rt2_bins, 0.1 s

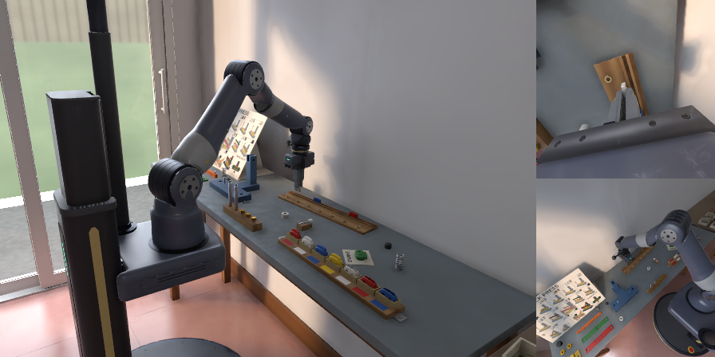R 587 147 61, 0 0 -100, 99 11 0, 5. Base. Camera -295 -988 570, 52 79 -32, 84 -54 2

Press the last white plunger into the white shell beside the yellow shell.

0 120 108 130 128 128 128 255 128 128 128
